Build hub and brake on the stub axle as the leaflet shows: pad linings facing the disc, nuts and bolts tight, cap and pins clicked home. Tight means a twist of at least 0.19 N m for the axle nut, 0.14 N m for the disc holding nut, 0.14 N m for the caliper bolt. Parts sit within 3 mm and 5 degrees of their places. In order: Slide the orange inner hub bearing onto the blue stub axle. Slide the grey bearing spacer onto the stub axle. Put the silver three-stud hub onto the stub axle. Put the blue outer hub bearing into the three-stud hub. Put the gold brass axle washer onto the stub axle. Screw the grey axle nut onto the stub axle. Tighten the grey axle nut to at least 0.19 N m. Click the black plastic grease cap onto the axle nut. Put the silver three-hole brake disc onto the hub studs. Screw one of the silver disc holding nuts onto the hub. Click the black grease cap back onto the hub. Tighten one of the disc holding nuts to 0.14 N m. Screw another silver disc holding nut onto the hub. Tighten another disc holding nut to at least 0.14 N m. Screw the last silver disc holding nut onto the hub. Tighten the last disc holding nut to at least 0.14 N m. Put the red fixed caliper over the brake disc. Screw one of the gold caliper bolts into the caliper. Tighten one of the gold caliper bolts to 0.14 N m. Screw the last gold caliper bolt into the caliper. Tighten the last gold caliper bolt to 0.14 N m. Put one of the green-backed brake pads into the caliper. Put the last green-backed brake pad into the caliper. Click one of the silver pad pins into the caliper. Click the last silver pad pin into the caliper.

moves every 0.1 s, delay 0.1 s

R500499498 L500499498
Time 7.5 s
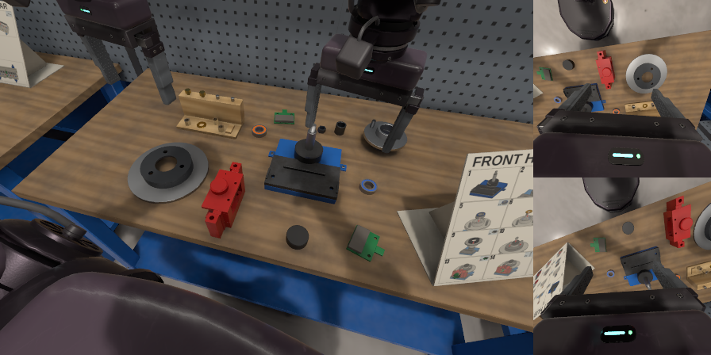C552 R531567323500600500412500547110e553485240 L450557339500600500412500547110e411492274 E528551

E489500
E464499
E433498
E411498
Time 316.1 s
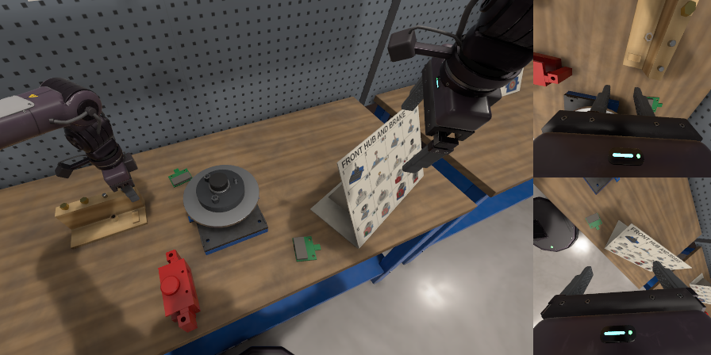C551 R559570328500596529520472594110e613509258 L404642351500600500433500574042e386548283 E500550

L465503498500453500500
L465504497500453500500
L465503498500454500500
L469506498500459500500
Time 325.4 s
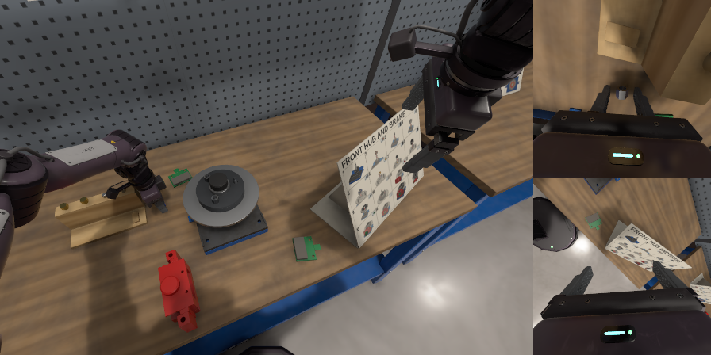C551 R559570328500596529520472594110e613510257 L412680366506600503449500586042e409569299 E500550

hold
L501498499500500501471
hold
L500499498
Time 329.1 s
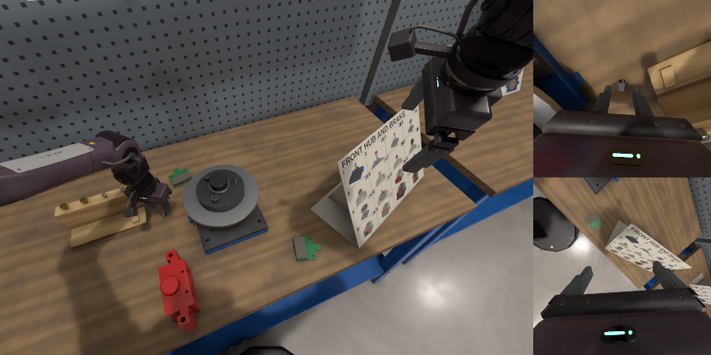C551 R559570328500596529520472594110e613510257 L416671357501600509402499519038e393565289 E500550

L500491499510534504500e487488490
L500496499512539506500
L501496499513540507500
L500496499513539509500
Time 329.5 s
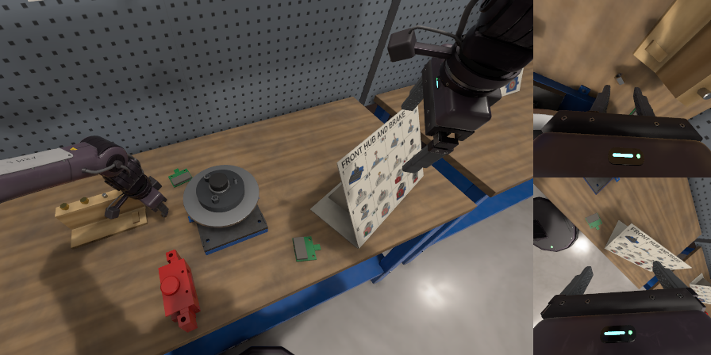C551 R559571328500596529520472594110e613510258 L416668357503597525428484567042e386560282 E500550

L500496499513539511500
L501496499513538513500e491492489
L501496499513537515500e492497489
L501495500513537517500e491501487
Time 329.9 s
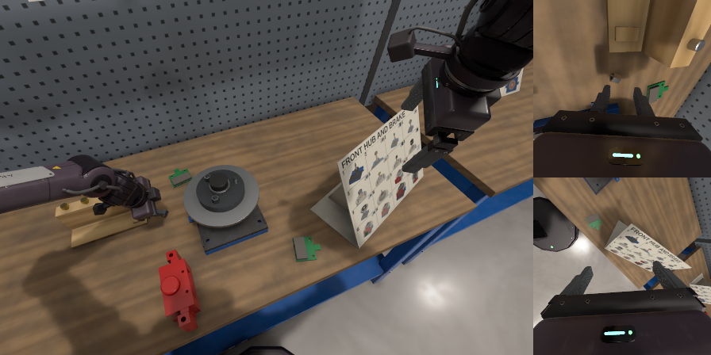C551 R559571328500596529520472594110e613510258 L416666358504591542481459589042e381558276 E500550

L500496498513536518500e490507483
L500495499514535519500
L500496498514535521500e493505486
L501496499514534523500e494504488
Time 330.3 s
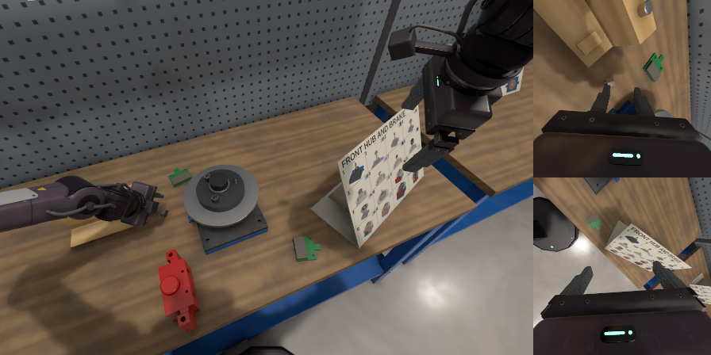C551 R559570328500596529520471594110e613509258 L416665358506582557542446573042e377560269 E500550

L500496499515532524500e495507488
L500496500515531525500e496509489
L500496499515530527500e497508491
L501495499515528528500e499507495
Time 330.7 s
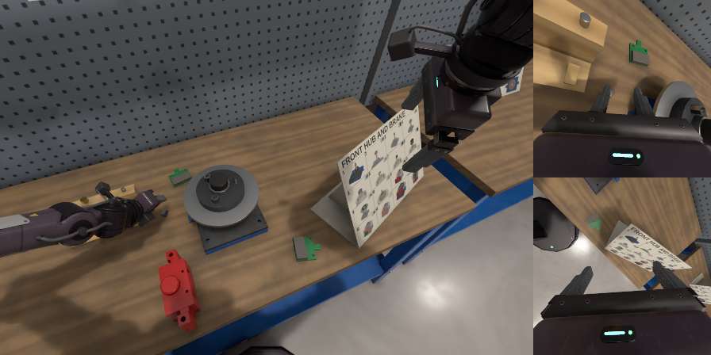C551 R559570328500596529520472594110e613510258 L416663358507570571586460531042e375562264 E500550

L501496499514526528500e500508497
L500500499513523526500e501509499
L500504499511518523500
L501509499507511514500e505513506
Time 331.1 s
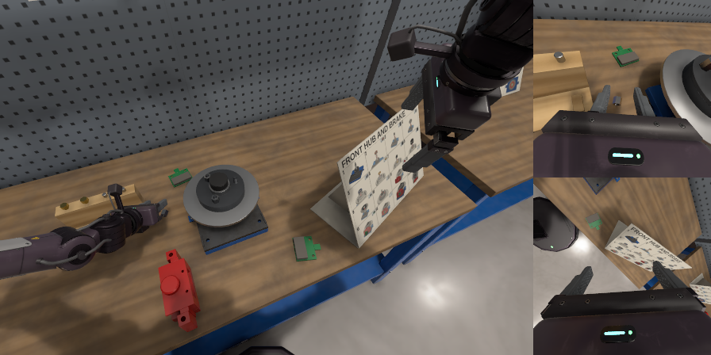C551 R559570328500596529520472594110e613509258 L416663358508558581600495494042e375566263 E500550

L501513499503505506500
L501509499
hold
hold
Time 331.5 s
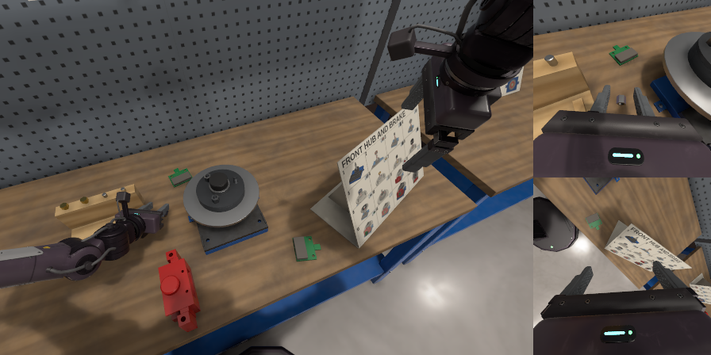C551 R559570328500596529520472594110e613509258 L416667358509557582599500489042e377569264 E500550

hold
L500506498
L500513498
L501519498500499500500
L501521499
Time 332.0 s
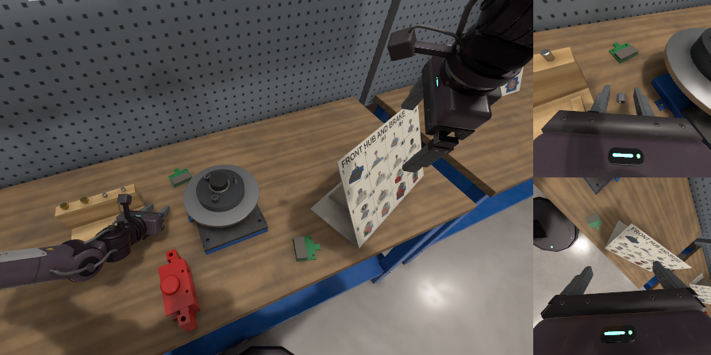C551 R559570328500596529520471594110e613509258 L416671358509557582599500489042e378572267 E500550

L501518499
L501511499
L500505498
hold
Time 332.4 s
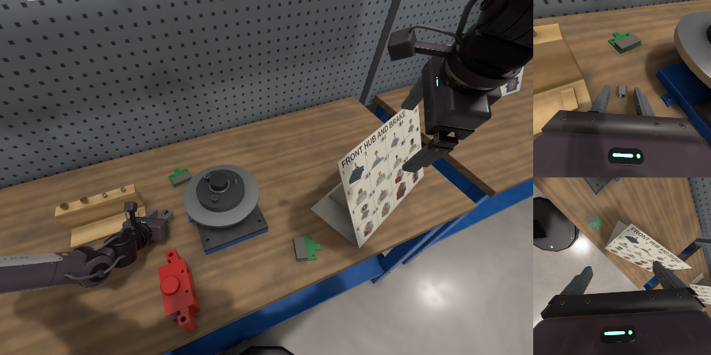C551 R559570328500596529520472594110e613509258 L416678357508557582599500490042e381576269 E500550

hold
L501499499500500500460
L501499499500500500460
L501499500501500500460
hold
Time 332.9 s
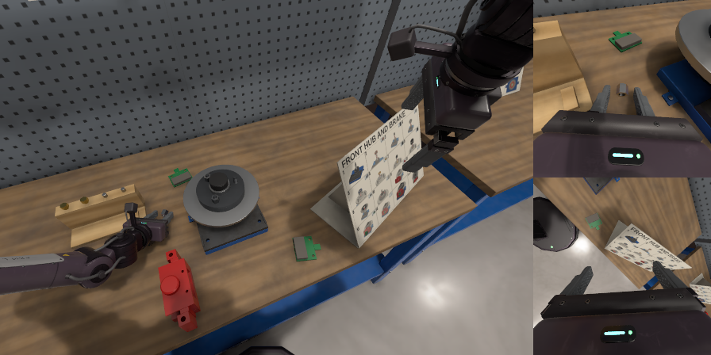C551 R559570328500596529520472594110e613509258 L416679358508556582599500490042e381576269 E500550

L500499499500500500500
L500499498500500500469
hold
hold
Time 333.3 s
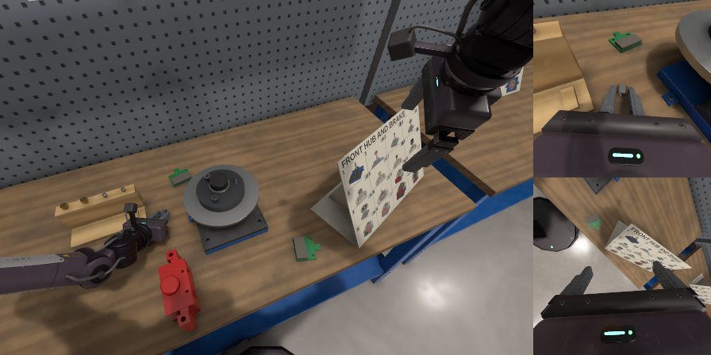C551 R559570328500596529520472594110e613509258 L416679357508556582599500490021e381576269 E500550

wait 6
L500499500
hold
hold
hold
L501490499
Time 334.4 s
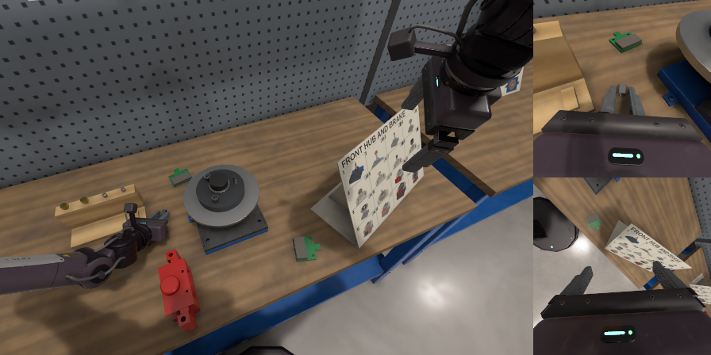C551 R559570328500596529520472594110e613509258 L416679358508556582599500490021e381576269 E500550

L501480499499500500500
L504469500498498496500
L510459501496496490500
L517450503493492484500
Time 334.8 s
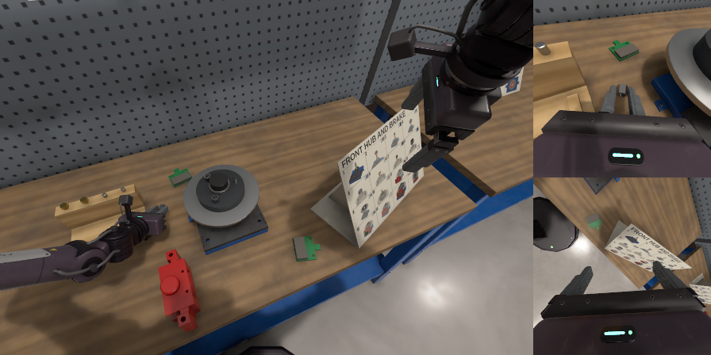C551 R559570328500596529520472594110e613509258 L418666358510558581599492493021e376569263 E500550

L523446504490489479500
L525444504488488477500
L526445505487487476500e497482497
R501500499 L530450506484484474500e503484511
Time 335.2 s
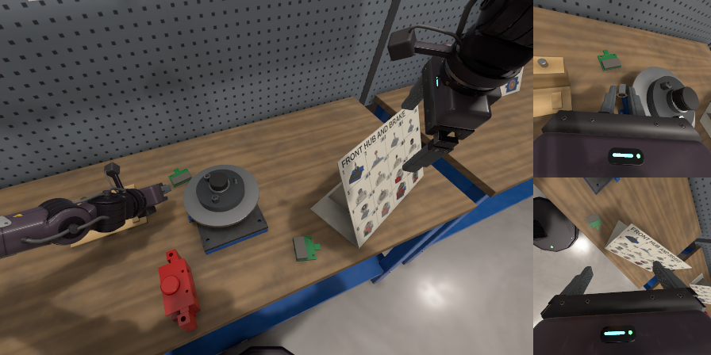C551 R559570328500596529520472594110e613509258 L428643360517567573591460515021e372560258 E500550

L535457506481480471500
L537470507479477470500
L538482507478476470500
L539491507476476471500
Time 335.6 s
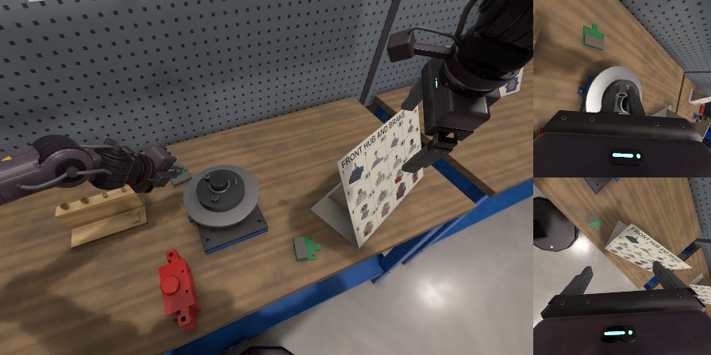C551 R559571328500596529520472594110e613510258 L444629363528577558555438556021e376557268 E500550

L538498507475475473500
L538504506474474475500
L538507506474474476500
L537511506473474478500e527510531
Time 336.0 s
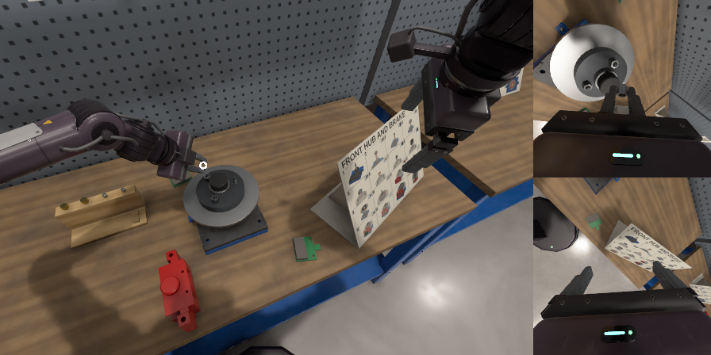C551 R559571328500596529520472594110e613510258 L460631366541583539504456590021e386560282 E500550

L536514506473474480500e530511531
L532517506475477484500
L525518504480482488500
L515518501488489493500
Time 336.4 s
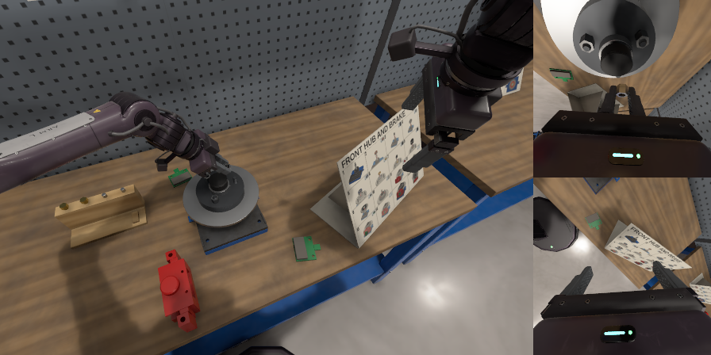C551 R559571328500596529520472594110e612509257 L474638369550583523465495594021e397565292 E500550

L505515499495495497500
L500508499
hold
hold
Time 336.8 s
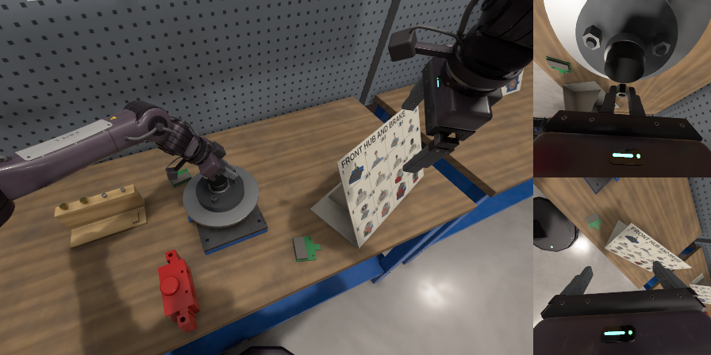C551 R559570328500596529520471594110e613510257 L476642369552583522461501592021e399568293 E500550

hold
L500500499
L500502498
L500504497
L500504497
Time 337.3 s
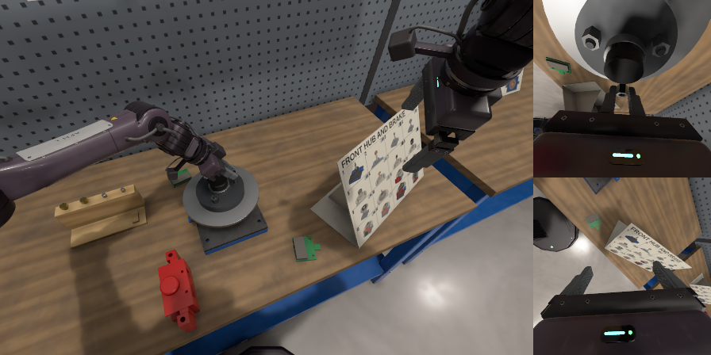C551 R559571328500596529520472594110e612510257 L476643369552583522461500592021e399568293 E500550

L500504498
L500504499
L500505499
L500505499
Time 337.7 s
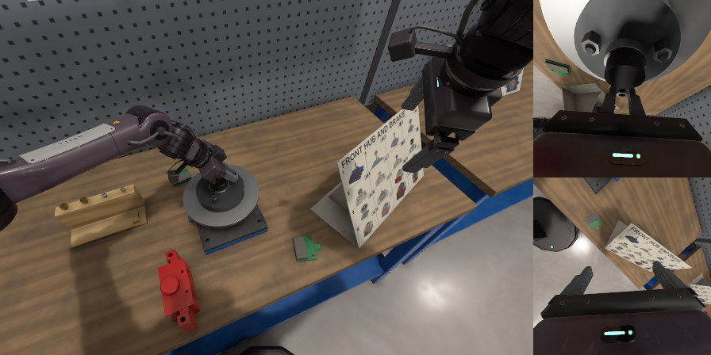C551 R559571328500596529520472594110e612510258 L476645369552583522461500592021e400570293 E500550

L500504498
L499504498
L499504499
L499505499
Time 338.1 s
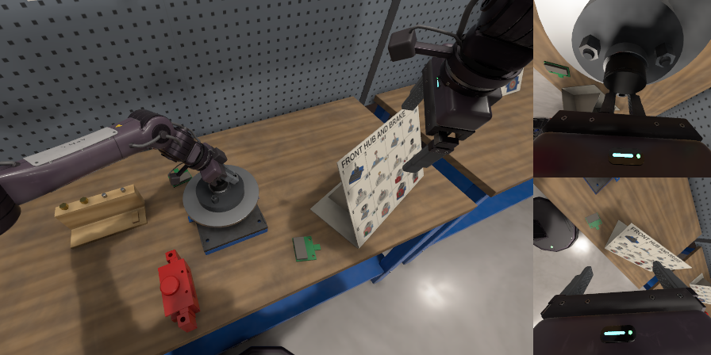C551 R559571328500596529520472594110e612510257 L476648369552583522461500592021e400570293 E500550

L499506498
L499506498
L499500499
hold
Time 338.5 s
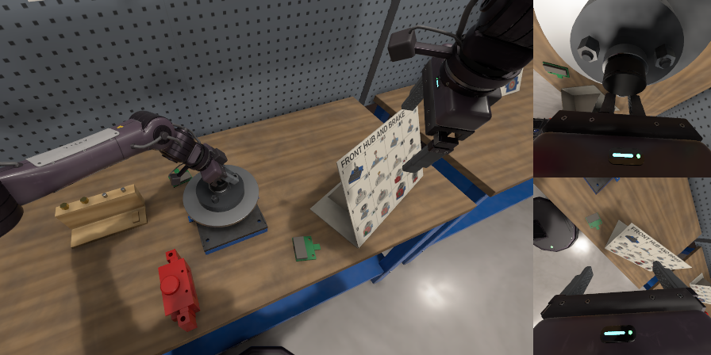C551 R558571328500596529520471594110e612510258 L476648370551583522461500592021e400571294 E500550

hold
hold
hold
hold
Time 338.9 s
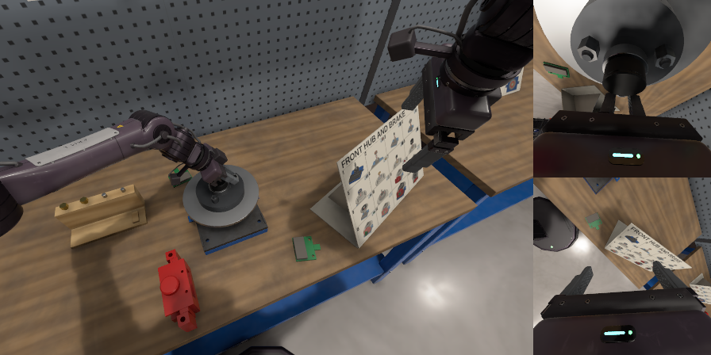C551 R559571328500596529520472594110e612510258 L476648369551583522461500592021e400571293 E500550

L499499499500500500510
L499499498500500500504
hold
hold
hold
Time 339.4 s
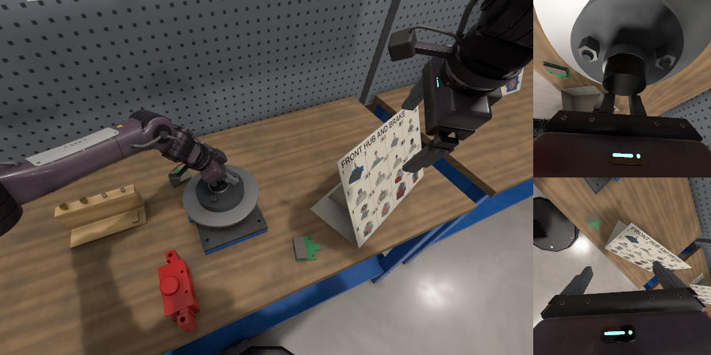C551 R559571328500596529520472594110e612510257 L476648369551583521461500592025e400570293 E500550

hold
L500498499
L500488499
L500476499499499500500
L500478499494494505500
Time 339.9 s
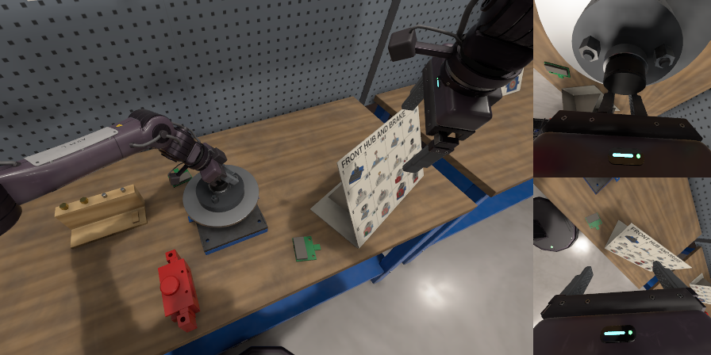C551 R559571328500596529520472594110e612510257 L476645369551583521461501592025e399569293 E500550

L500488498488488512500
L501494499485484516500
L501498499485483518500
L501500498486482519500e552478525
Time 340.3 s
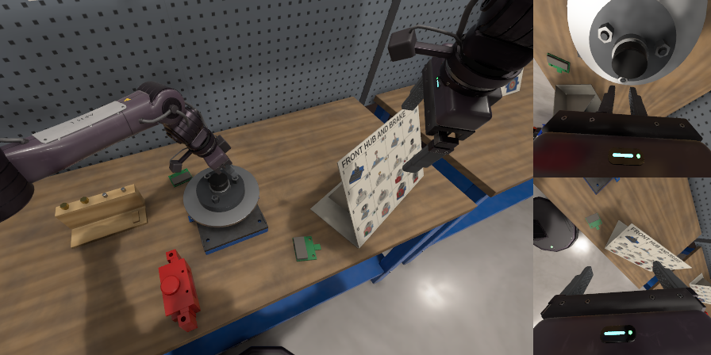C551 R559571328500596529520471594110e613509258 L476640369532594514443508582025e412563302 E500550

L501501498487481519500e560473522
L499504499490484517500e558481516
Re499500502 L499509499494488513500e551493509
L498515499497493507500e534501504
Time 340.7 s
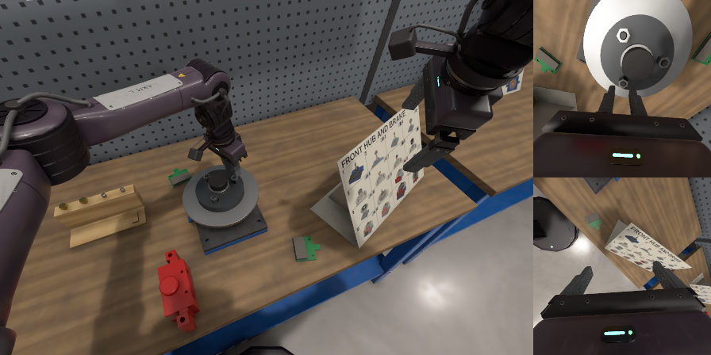C551 R558569328500596529520472594110e612508257 L475640369504600501423503564025e434553309 E500550

L498520498e519503502
L497517497500500501500
hold
hold
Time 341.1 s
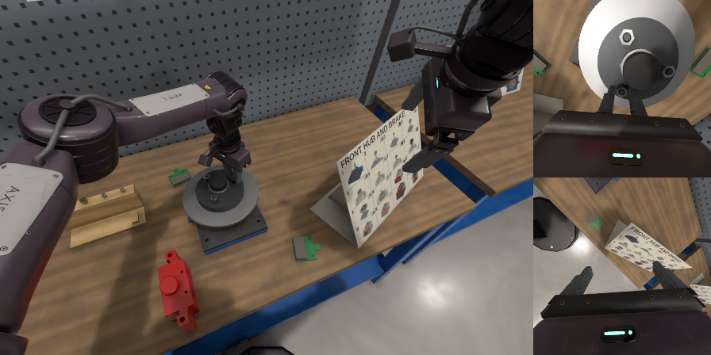C551 R558571328500596529520472594110e612510257 L475648369500600500420500561025e438556309 E500550

hold
hold
hold
hold
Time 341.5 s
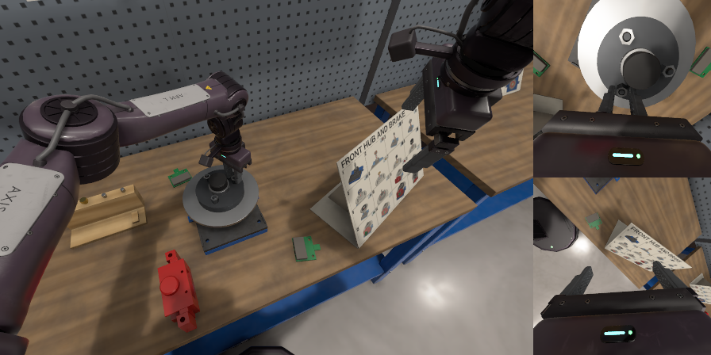C551 R558571328500596529520472594110e612510257 L475648369500600500421500561025e438556309 E500550

L498500497
hold
hold
hold
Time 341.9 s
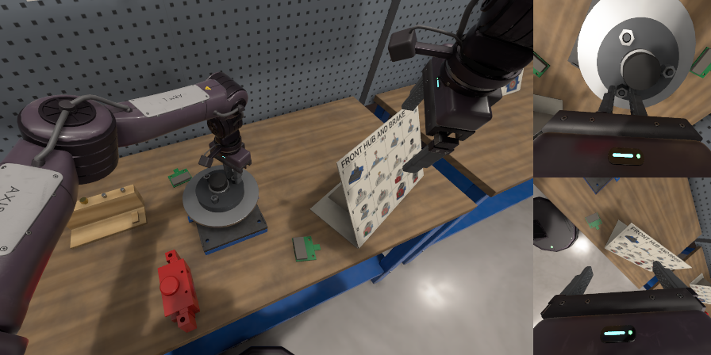C551 R558571328500596529520472594110e612510257 L475649369500600500421500561025e438556309 E500550

L499499499
L500498499500500500475
hold
hold
hold
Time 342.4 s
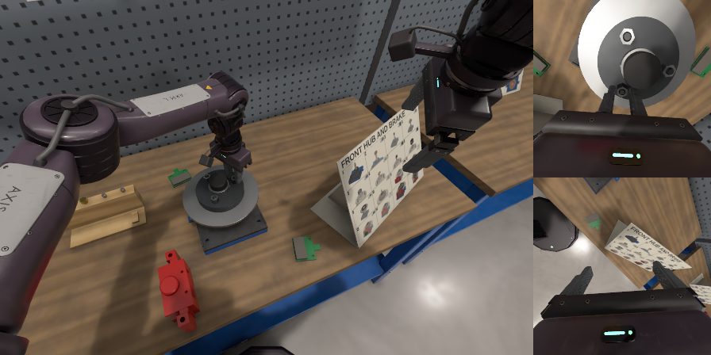C551 R558571328500596529520472594110e612510257 L476648369500600500421500561025e438555309 E500550

hold
hold
L499499498500503500500
L499499498500522500500
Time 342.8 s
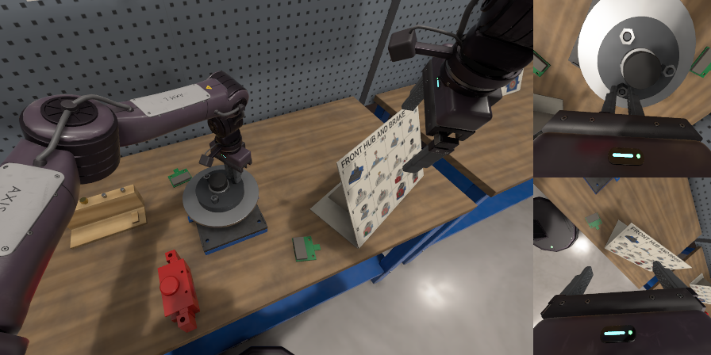C551 R558571328500596529520472594110e612510257 L476648369500600500421500561018e438555309 E500550

L499499498500542500500
L499499498501551499500
L499499498501552499500
L499499498500552500500
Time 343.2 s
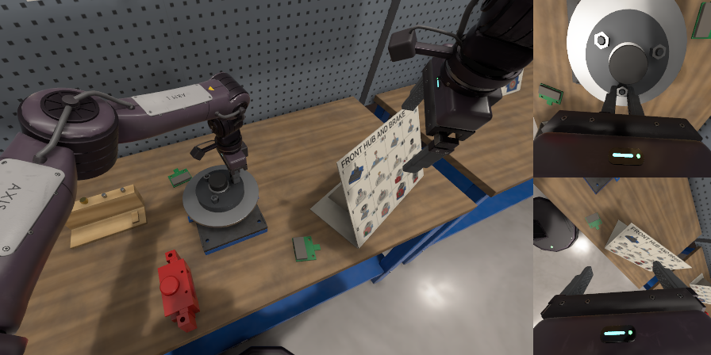C551 R558571328500596529520472594110e612510257 L476648369501600500472500596018e438552309 E500550

L499499498500552500500e510490500
L499499498500553500500
L499499498501552500500e506498499
L499499498501552500500e502504500
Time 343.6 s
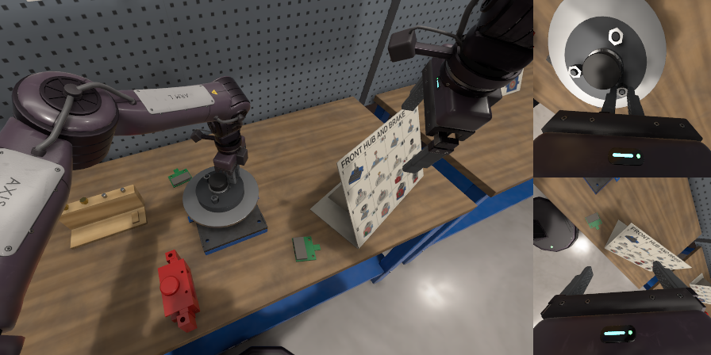C551 R558571328500596529520472594110e612510257 L476648369500600499550500587018e440548309 E500550

L499499498500552500500
L499499498500553500500e504504501
L499499498501553500500
L499499498500552499500e503504500
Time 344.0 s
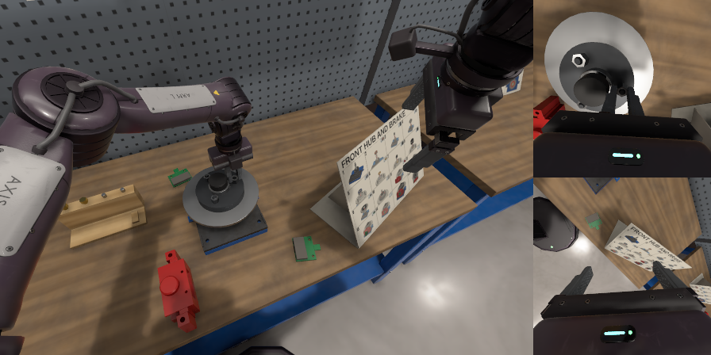C551 R558570328500596529520472594110e612509257 L476648369500600500597500525018e440547309 E500550

L499500498500552499500
L499499498500552499500e503505500
L499499498500553500500
L499499498500552500500e504502501
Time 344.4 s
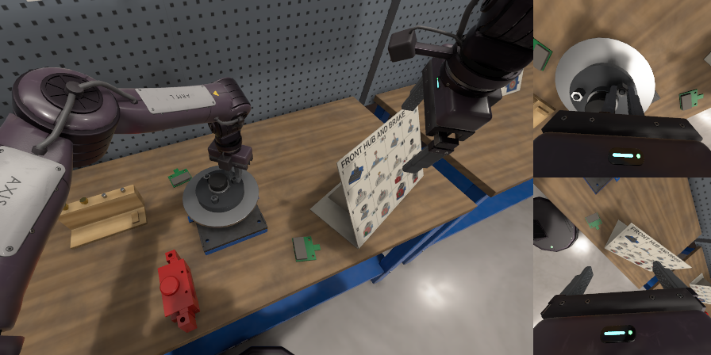C551 R558571328500596529520472594110e612510257 L476648369500600500585500448018e441547309 E500550

L499499498501552499500e502504499
L499499498500552499500e503503500
L499500498500553500500e504504501
L499500498500553500500
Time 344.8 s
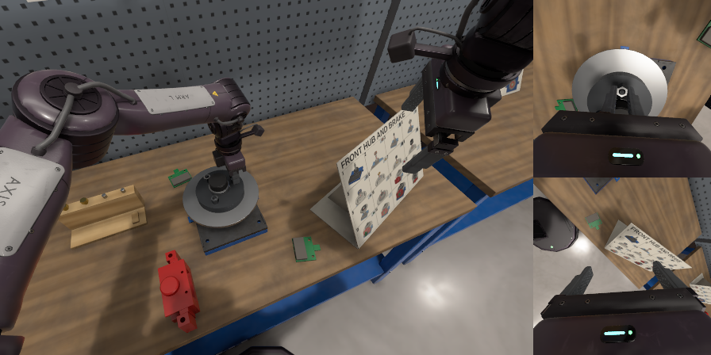C551 R559571328500596529520472594110e612510257 L476648369500600500522500402018e440548309 E500550

L499500498500549500500
L499499498500530500500
L499499498500510500500
hold
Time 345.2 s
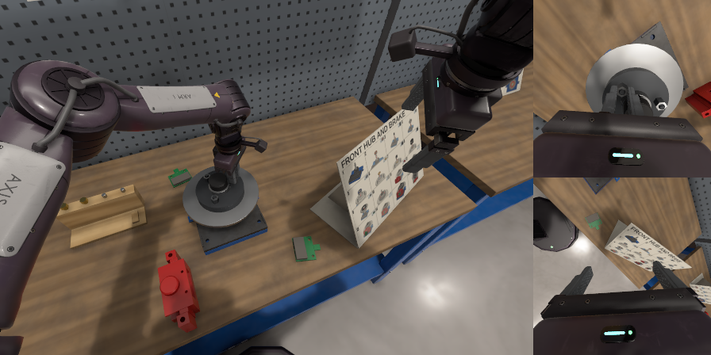C551 R558571328500596529520472594110e612510257 L476648369500600500466500406018e441545309 E500550

hold
L499499498500500500510
L499499498500500500509
hold
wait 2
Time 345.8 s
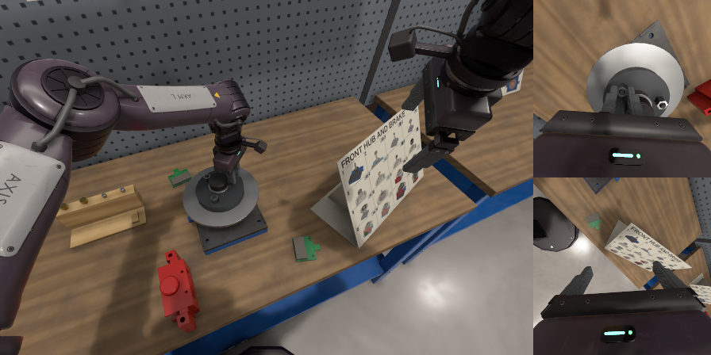C551 R558571328500596529520472594110e612510257 L476648369500600500465500406022e441545309 E500550

hold
L499498499500488500500
L498494499500467500500
L498493498500453500500
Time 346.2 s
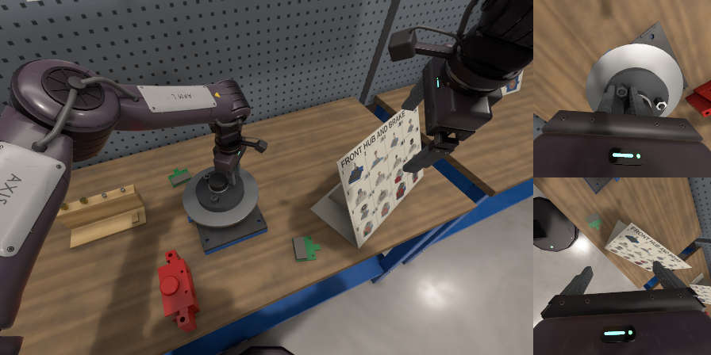C551 R558571328500596529520472594110e612510257 L476648369500600500479500402027e441546309 E500550

L498496498500449500500
L499499498500449500500
L499500498500449500500
L499499499500449500500
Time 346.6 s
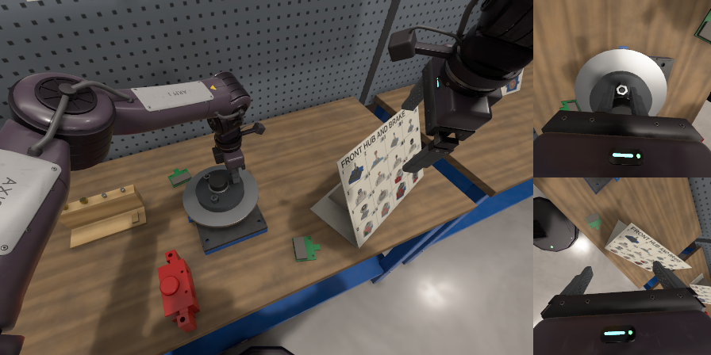C551 R558571328500596529520472594110e612510257 L476647369500600500553500415027e439551309 E500550

L500499499500449500500
L501500499500449500500
L501500499500449500500e507508500
L501499498500449500500e507501501
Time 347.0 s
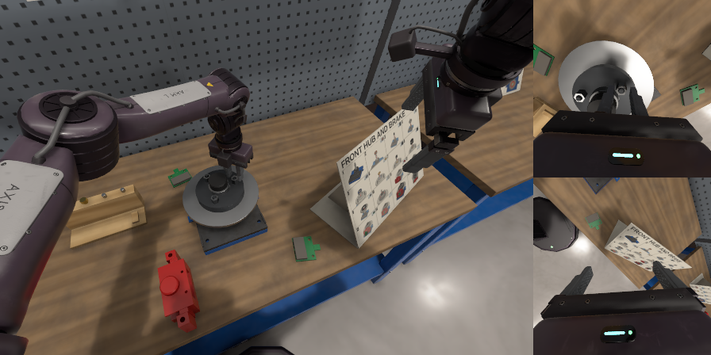C551 R558571328500596529520472594110e612510257 L476647369500600499598500478027e439555309 E500550

L500498499500449500500
L500499498500449500500e506503501
L498500498500449500500e504500500
L497501498500449500500
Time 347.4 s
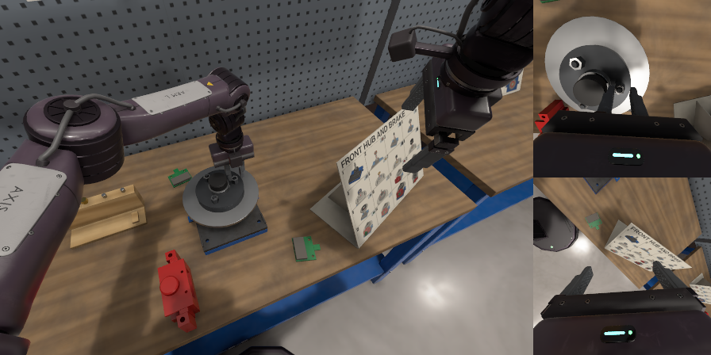C551 R558571328500596529520472594110e612510257 L477647370500600499585500553027e439555309 E500550

L495504497500448500500e501505500
L495505496500460500500e501503501
L497502497500482500500
L499501497500496500500
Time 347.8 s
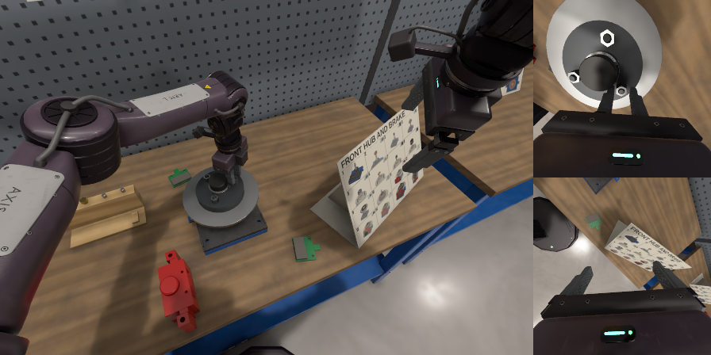C551 R558571328500596529520472594110e612510257 L476648369500600500536500593027e438556309 E500550

hold
L499499498500500500500
hold
L499499498
L500499497500500500473
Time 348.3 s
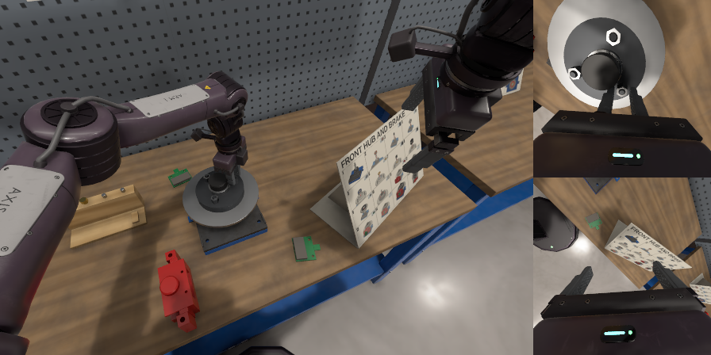C551 R558571328500596529520472594110e612510257 L476648369500600500534500594027e438556309 E500550

hold
hold
hold
hold
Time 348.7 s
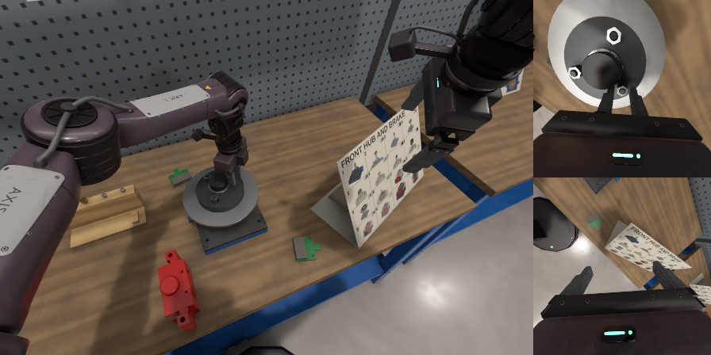C551 R558571328500596529520472594110e612510257 L476648369500600500534500594025e438556309 E500550

hold
hold
hold
L498500498500512500500
L498500498500533500500
